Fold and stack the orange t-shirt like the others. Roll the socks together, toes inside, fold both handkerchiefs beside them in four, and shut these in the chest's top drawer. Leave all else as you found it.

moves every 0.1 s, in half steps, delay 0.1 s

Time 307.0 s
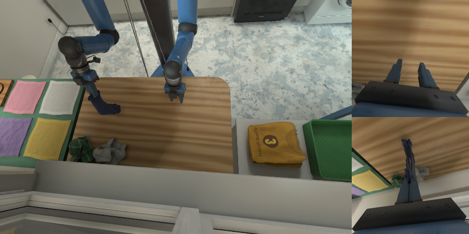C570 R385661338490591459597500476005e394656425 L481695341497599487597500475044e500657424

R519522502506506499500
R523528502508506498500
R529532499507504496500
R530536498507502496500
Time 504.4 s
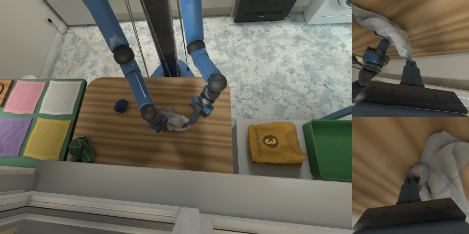C570 R460721308511599492560500580002e421651385 L498686305450569448572500430002e509673408

R494492501497500495500
R491482500495500494500
R490474498494500492500
R490468498494500492500
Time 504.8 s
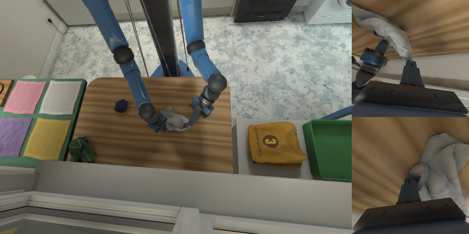C570 R458719308514598490560500580002e419654387 L498686305450569448572500430002e509673408

R488468499493500490500
R488468499493500490500
R491472500494500492500
R493478499496500493500
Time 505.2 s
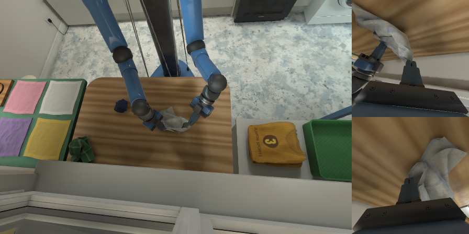C570 R456712308521596484560500580002e415658392 L498686305450569448572500430002e509673408

R496486500497500495500
R497490499
hold
hold
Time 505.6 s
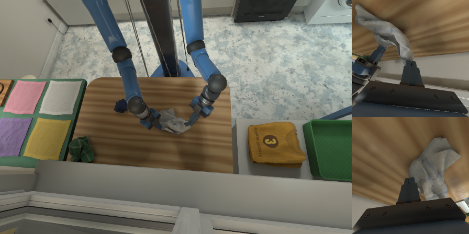C570 R455709308525595482560500580002e413660393 L498686305450569448572500430002e509673408

R500500500
hold
hold
R498492501499500498500 L498496501500502500500
R496484502497500495500 L498490501500504500500
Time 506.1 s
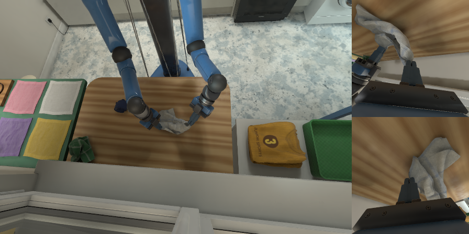C570 R455709307525595482560500580002e413660393 L498686305450569448572500430002e509673408

R490472503495500494500 L496480502498504501500
R484458504493500490500 L495472503497506504500
R482444505491498487500 L495466503497508504500
R480438506490498485500 L493460504497510504500
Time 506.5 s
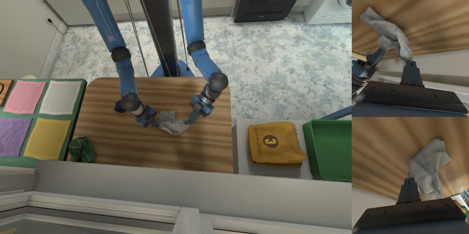C570 R452701308531592477560500580002e411662395 L497681305446568450569500427002e510673406

R478434505489500483500 L493458504496512505500
R478434505489498483500 L493458504496512506500
R478432505487498484500 L493458504498510505500
R478432505489500483500 L493458504497510504500
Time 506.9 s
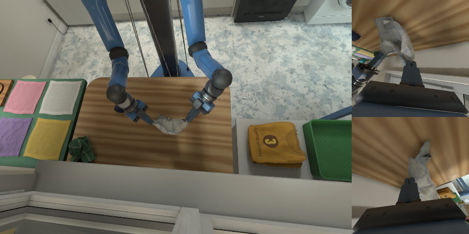C570 R448686309542586470558500581002e406665399 L496672306440565453562501422002e511671403

R478432505489500483500 L493458504496512505500
R478432505490498485500 L493456504496512505500
R479432506490498485500 L493458504496510506500
R478432505489498483500 L492458502496510506500
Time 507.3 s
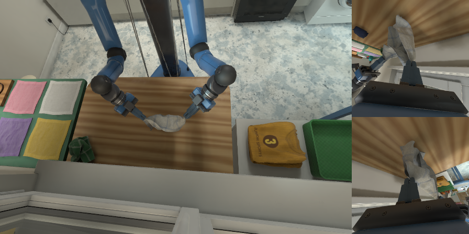C570 R443671310552577463558500582002e402666400 L494663307434561456556500417002e513669398

R478432505489498483500 L493458504497512504500
R479432504489500483500 L493458504497510504500
R482440505490500485500 L493464504497508504500
R485452506492498488500 L495470503497508504500
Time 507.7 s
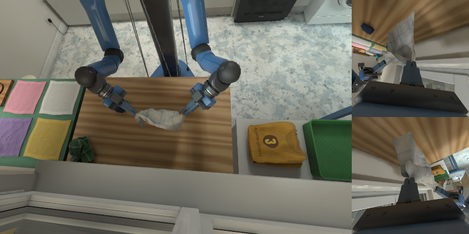C570 R438657311561567458557499582002e398666400 L493654307429558460549500413002e515667393

R488466504494498492500 L497478504497506504500
R494478501 L498486501499504503500
R498490501499500498500
hold
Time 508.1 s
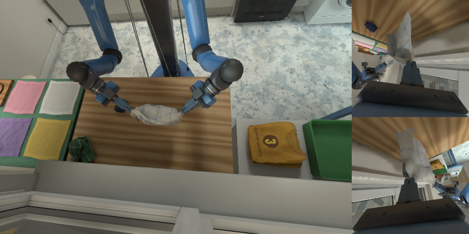C570 R436650312565562456557500582002e396666399 L492650308426556462546500411002e516665391

hold
hold
hold
hold
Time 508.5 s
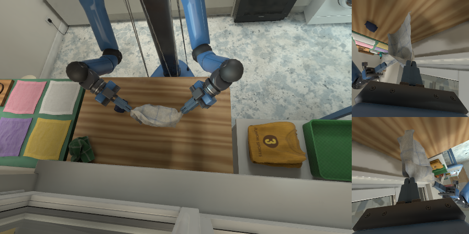C570 R436650312565562456557500582002e396666399 L492650308426556462546500411002e516665391

hold
hold
hold
hold
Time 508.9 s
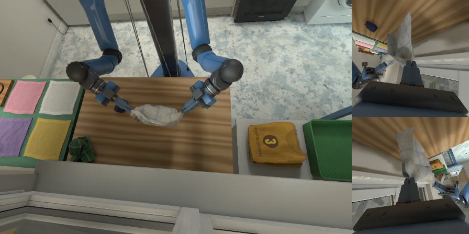C570 R436650312565562456557500582002e396666399 L492650308426556462546500411002e516665391

hold
hold
hold
hold
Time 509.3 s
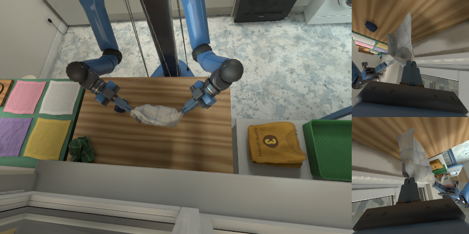C570 R436650312565562456557500582002e396666399 L492650308426556462546500411002e516665391

hold
hold
hold
hold
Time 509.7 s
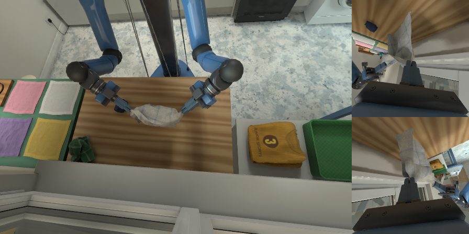C570 R436650312565562456557500582002e396666399 L492650308426556462546500411002e516665391

hold
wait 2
R499504503500502500500 L500498504
R499508507 L502498508498498501500
R498518514501504502500 L502496513498496501500
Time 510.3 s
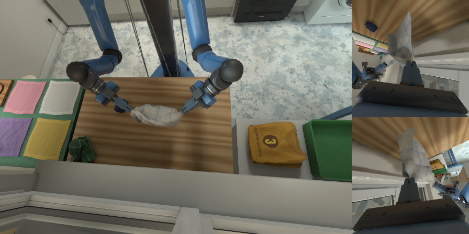C570 R436650312565562455557500582002e396666399 L492650308426556462546500411002e516665391

R497526520501508502500 L503496519499496503500
R495534525502510504500 L504494525497494504500
R495540530502512504500 L506494529497494504500
R496544531504512503500 L505492531498494505500
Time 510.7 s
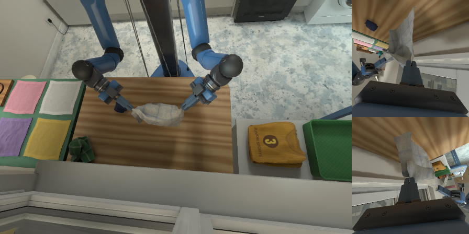C570 R435656316561563453561500579002e396669406 L493649312427554459549500413002e516667395

R495544530505512504500 L504494529498492505500
R496538527502510504500 L504494525497494504500
R496532522502508504500 L504496521499496503500
R497522515503506501500 L503498514499496503500
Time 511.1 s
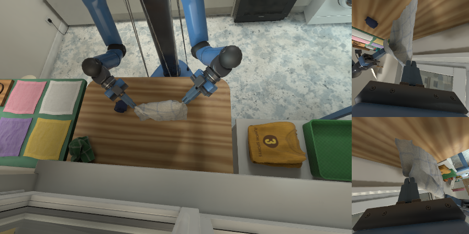C570 R434665323555566449568500573002e397674417 L494648318427551454553500415002e515670401

R499512507503504501500 L502498508
R499506503 L500498504
hold
hold
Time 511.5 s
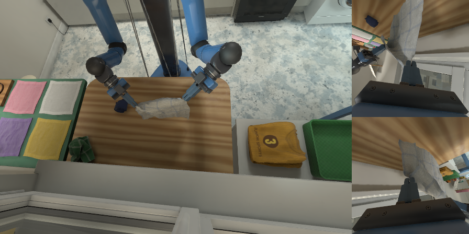C570 R434669325553567448570499571002e397675421 L494647320428550453555500416002e515671403

hold
hold
hold
hold
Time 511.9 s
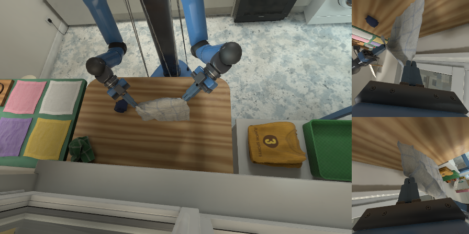C570 R434669325553567448570499571002e397675421 L494647320428550453555500416002e515671403

hold
hold
hold
hold
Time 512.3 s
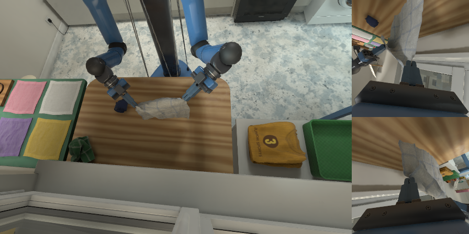C570 R434669325553567448570499571002e397675421 L494647320428550453555500416002e515671403

hold
hold
hold
hold
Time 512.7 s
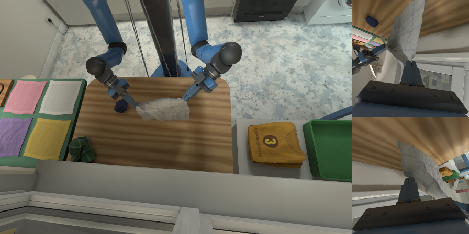C570 R434669325553567448570499571002e397675420 L494647320428550453555500416002e515671403

hold
hold
hold
hold
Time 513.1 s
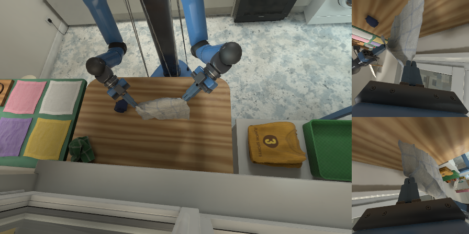C570 R434669325553567448570499571002e397675421 L494647320428550453555500416002e515671403

hold
R499500494 L500500491
R498500483 L499500480
R498500470 L498500470
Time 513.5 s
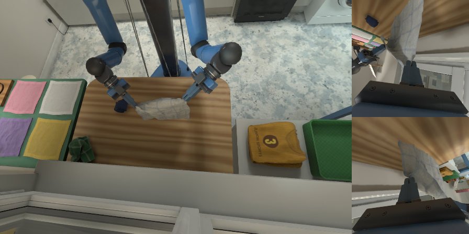C570 R434669324553567448570499571002e397675420 L494647320428550453555500416002e515671403

R498500461 L497500463501500497500
R497502454501500502500 L497502454
R497502450 L497502450
R495502446501500502500 L495502446502500499500
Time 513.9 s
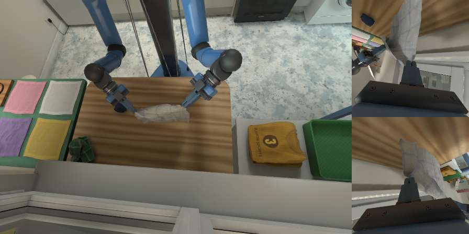C570 R433669316553568449570499571002e397673413 L493648312428551453555500416002e515668397

R495502446 L497502445501500497500
R496502448501502502500 L496504448
R497506454501500502500 L497506454501498497500
R498512470502498504500 L499510471503500496500
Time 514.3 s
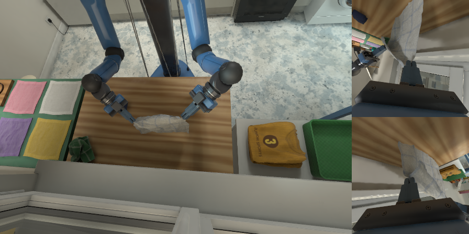C570 R432670304552569449570500571002e397669404 L492649300428552454554500416002e516664389

R498518487502496504500 L501516488503500496500
R500524509503494505500 L502524508504502494500
R500530527505492506500 L502532526504504491500
R501536538505490506500 L501536538506504490500
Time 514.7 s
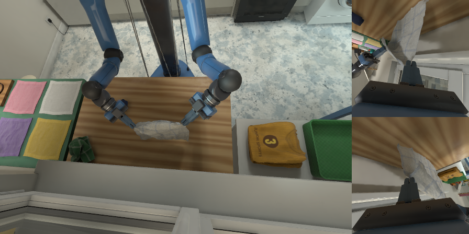C570 R432674301552571452568500573002e397667401 L492653296430556456554501416002e515663387

R504540543505488506500 L502540544506504490500
R505540545505488506500 L503538546504504491500
R504536543505488506500 L505538545504504491500
R502534539505486509500 L504538547505504493500
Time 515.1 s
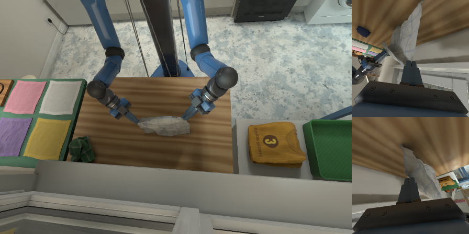C570 R433683310552575460561500579002e397670407 L493661305433562460551500414002e514667394

R502534539505484509500 L504536547504502494500
R503534537505482509500 L504534547504502494500
R503532537505482509500 L502534548504502495500
R502532535505484509500 L502534548504504495500
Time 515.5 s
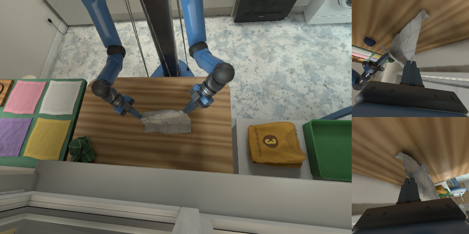C570 R433690318551580468552501586002e397672411 L494669315436567463549500413002e512671402

R502530535504484507500 L504534547504504494500
R503532537505482509500 L504534547504502494500
R502530535505482509500 L504536547504502494500
R502530535505482509500 L504534547502502495500
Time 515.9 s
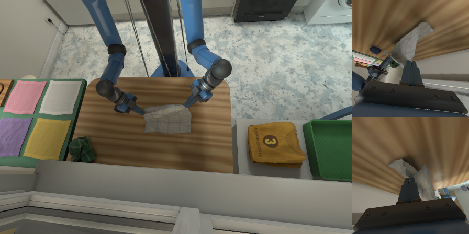C570 R434697326549584478540501592002e398673415 L495677326438571466548500412002e510675412

R502532535505484509500 L503534546503502496500
R501530533505484509500 L503534546504504495500
R500526531504484507500 L502534544504504494500
R501524529502486508500 L503534541504504494500
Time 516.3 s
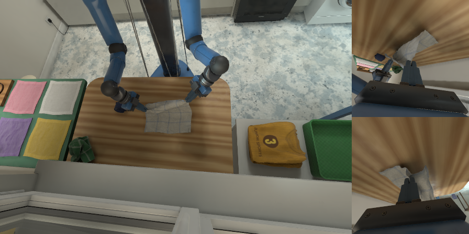C570 R435704333546588487528500596002e398674418 L496685336440574469546500411002e507677422

R503522528503488510500 L502534539504506494500
R502520526503488510500 L504534538502506495500
R501520524502488508500 L503534537502506495500
R501518520501490506500 L503532532504506494500
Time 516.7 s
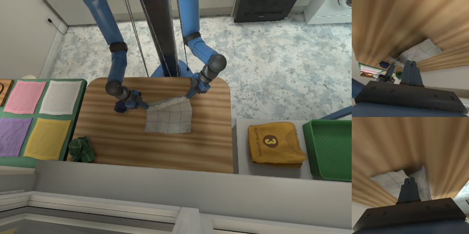C570 R435709339541591493518500598002e398675420 L496692345442577473543500410002e504678430

R501518515501490506500 L501532529504506495500
R500516509501494506500 L501532524503506496500
R500516504 L501530520502504495500
R501514502 L501530515502504495500
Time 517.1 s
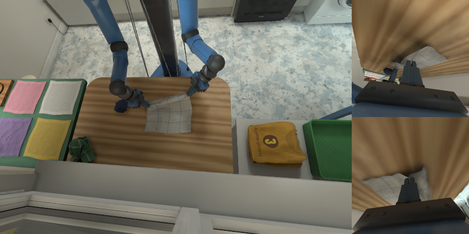C570 R435713343537593496511500599002e399675422 L497700351444579477538500408002e502678436

R500514500499500503500 L502530513502504495500
R499514498 L502528513502502495500
R500514496 L499528512502502495500
R500512496501500502500 L499528512502504495500
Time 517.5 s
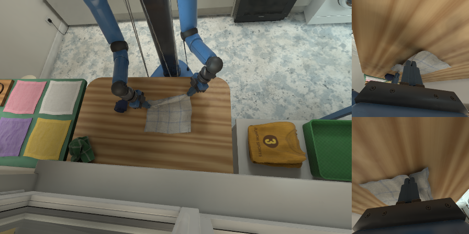C570 R435717343536593496511500599002e399675422 L497706354446582479536500407002e501678439

R499512498 L501526511502504495500
R500510500 L503524510503504496500
R500510500 L501520511503502496500
R501508497499500503500 L502516508
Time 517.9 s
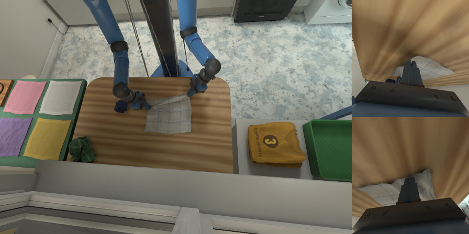C570 R435719342535594497511499599002e399675422 L497712357449584482533500406002e500678441

R499506498 L500510504
L501506502
L500502500499502498500
L500500500
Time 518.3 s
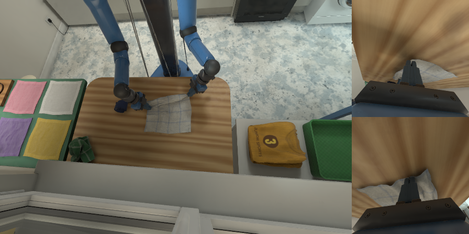C570 R435720342534594496511500599002e399675422 L497715358450585482533500406002e500678442

hold
hold
hold
R500502500500500500528
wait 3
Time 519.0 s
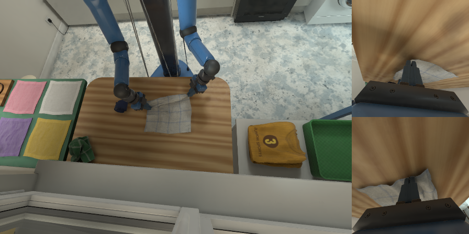C570 R435720342534594496511500599004e399675422 L497715358450585483533500405002e500678442

hold
hold
hold
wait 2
R498494501
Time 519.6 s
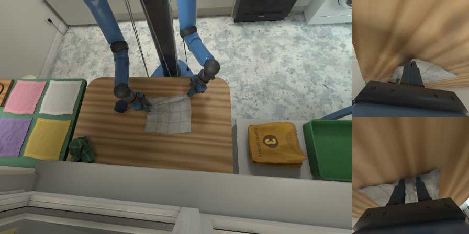C570 R435721342534594496511500599030e399675422 L497715358450585483533500405002e500678442

R499488503501500502500
R500482504500500504500
R499476507500498509500
R498476514501496511500
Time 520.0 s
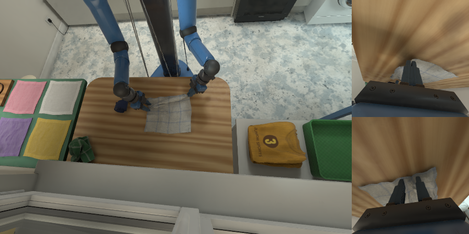C570 R435718343531595496511500599030e399675422 L497715358450585483533500405002e500678442

R497478520502496513500
R496484527502496517500
R494488532501494520500
R496492531502494517500
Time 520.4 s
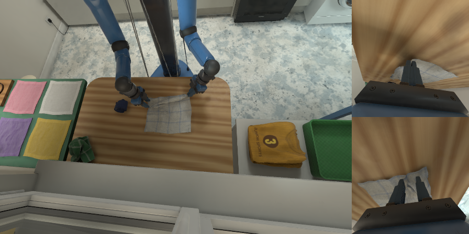C570 R434713348521598498508500600030e400675423 L497715358450585483533500405002e500678442

R497494529501496515500
R498496523501498511500
R499498516501498506500
R499500507
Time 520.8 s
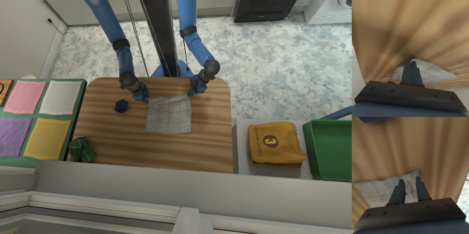C570 R434712353511599499505500600030e401676426 L497715358450585483533500405002e500678442

hold
hold
R500500500500496500500
R499502503500492500500
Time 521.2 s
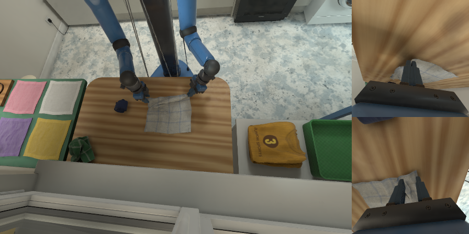C570 R434712354510599500504500600030e401676426 L497715358450585483533500405002e500678442

R497504504499486503500
R496506505499478503500
R496508506499472503500
R495508507498468505500
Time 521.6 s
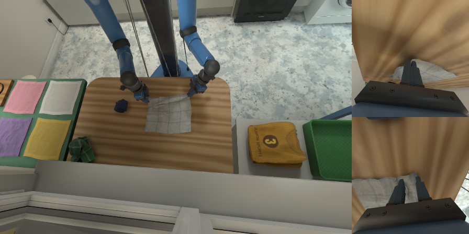C570 R433714355509600500491500600030e401676427 L497715358450585483533500405002e500678442

R495508507498466505500
R495510507498466505500
R495510507498466505500
R495510507498466505500
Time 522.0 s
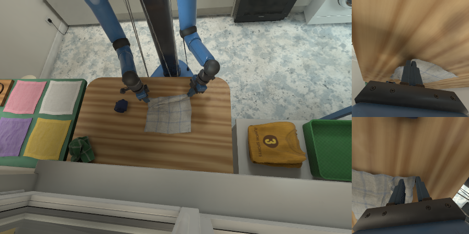C570 R432716356504600501466501594030e401676428 L497715358450585483533500405002e500678442

R494510505498466505500
R494510505498468505500
R496512505499480503500
R499516503499490503500
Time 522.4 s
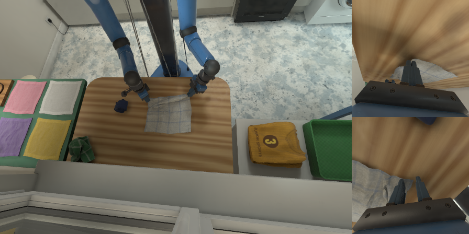C570 R431718357500600500444500583030e401677429 L497715358450585483533500405002e500678442

R501518502
R501516502500500500500
R498510501
R500506500
